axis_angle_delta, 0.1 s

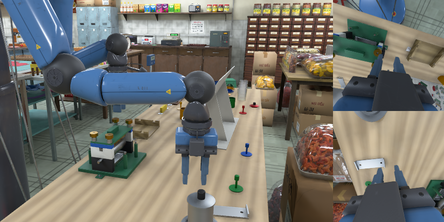R 540 -286 917, -1 0 -100, -100 2 1, 34. L 288 89 987, 0 0 -100, 17 99 0, 34. Base. Camera 491 -929 1273, -3 96 -28, 100 3 1

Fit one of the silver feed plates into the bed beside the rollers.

right position: 1.4 -0.8 -0.3; rotation: -0.01 -0.14 -0.99 3.5
left position: 0.0 0.0 0.0
base: 0.0 0.0 0.0
